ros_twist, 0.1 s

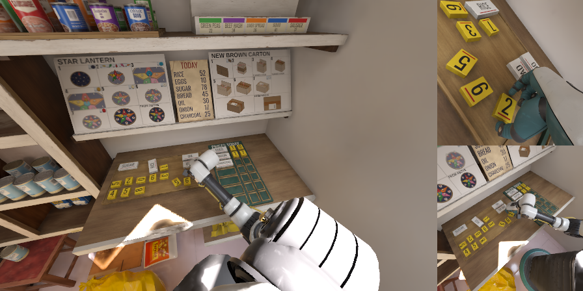R 492 -334 28, 2 0 -100, 99 -12 2, 33, tips 15 13 124, 15 80 125, 6 43 74, -10 40 66, -21 40 59. Base. Head -45 40. Camera 51 -64 660, 54 -54 -65, -71 -71 0

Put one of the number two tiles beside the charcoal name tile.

twist: {linear: {x: 0.002, y: 0.000, z: -0.005}, angular: {x: 0.00, y: 0.00, z: 0.00}}
gripper: {position: 0.034}
thumb: {thumb_x: 0.000, thumb_y: 0.000, thumb_z: 0.000}
index: {index_x: 0.000, index_y: 0.000, index_z: 0.000}
middle: {middle_x: 0.000, middle_y: 0.000, middle_z: 0.000}
ring: {ring_x: 0.000, ring_y: 0.000, ring_z: 0.000}
little: {little_x: 0.000, little_y: 0.000, little_z: 0.000}
cmd_vel: {linear: {x: 0.000, y: 0.000}, angular: {z: 0.00}}
head: {pan: 0.00, tilt: 0.00}
